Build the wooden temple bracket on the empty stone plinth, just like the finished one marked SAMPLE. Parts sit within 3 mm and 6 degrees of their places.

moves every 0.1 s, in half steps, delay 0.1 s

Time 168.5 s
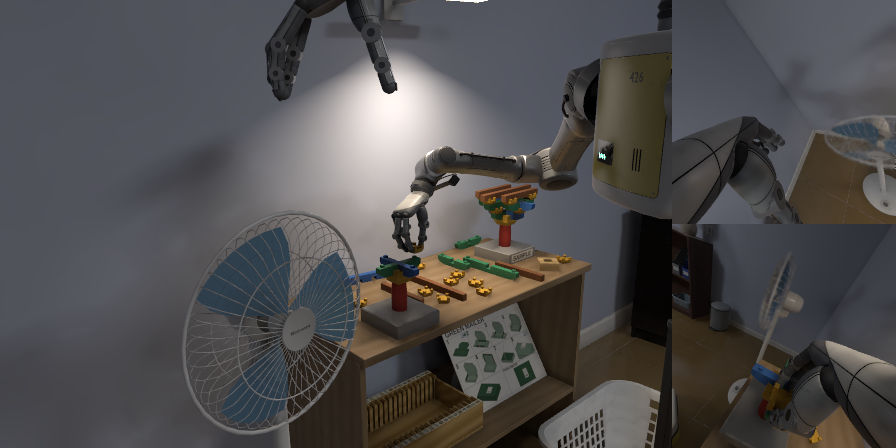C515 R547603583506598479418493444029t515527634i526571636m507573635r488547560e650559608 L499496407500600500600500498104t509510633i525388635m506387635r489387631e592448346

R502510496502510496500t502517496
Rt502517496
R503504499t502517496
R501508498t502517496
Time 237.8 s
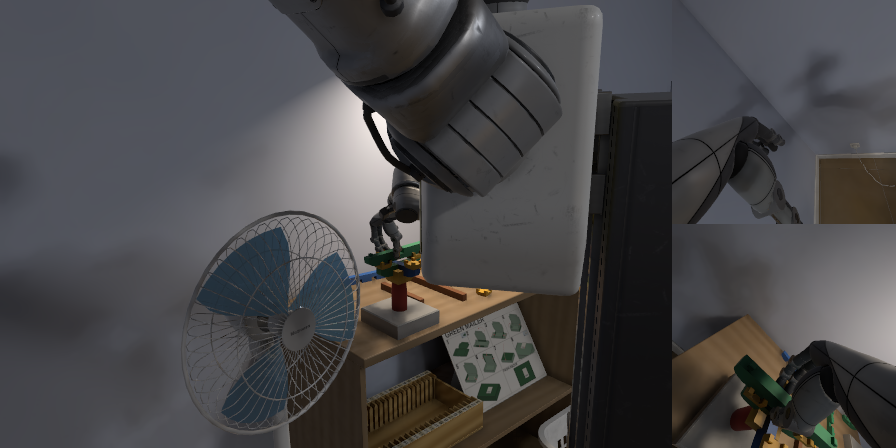C515 R530602571519597514443500582026t515530634i526573635m507572636r489543569e618566517 L395497394500600500594500465104t509510633i525388635m506387635r489387631e463448306

R513432505496494507500
R526412515491496513500
R537400525487502518500
R539394533484514514500e518448531
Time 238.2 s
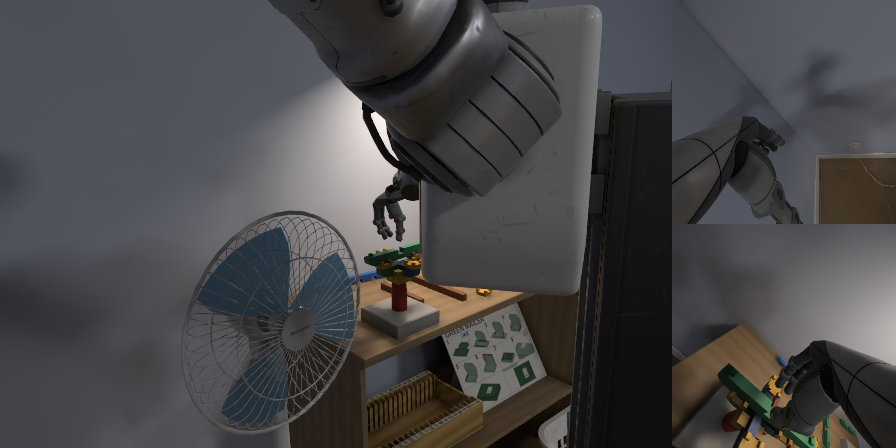C515 R533588573514598511441499581025t515530634i526572635m507572636r489543571e622560519 L395497394500600500594500465104t509510633i525388635m506387635r489387631e463448306

R534400535485526508500e496450547
R514410538489536499500
R492428534494538495500
R471476517500538491500
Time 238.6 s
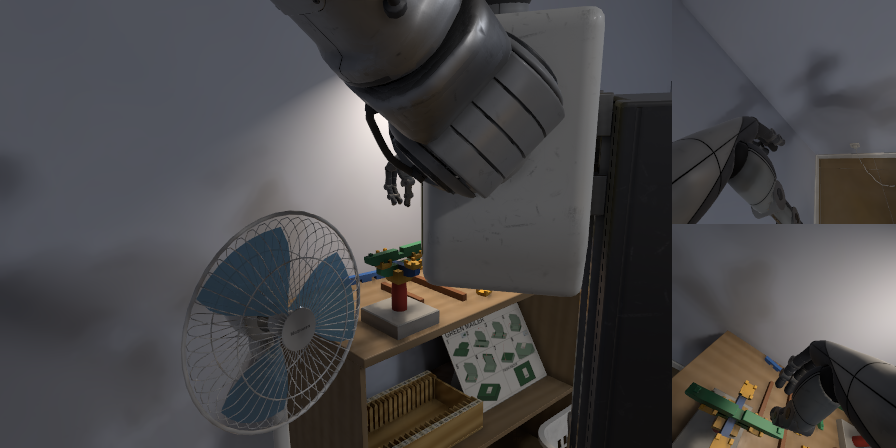C515 R539568580507600499454504589025t515530634i526572635m507572636r489543571e623551527 L395496394500600500594500465104t509510633i525388635m506387635r489387631e463449306

R462526499505538489500
R470550489510532489500
R482552487511526492500
R493544487509516496500
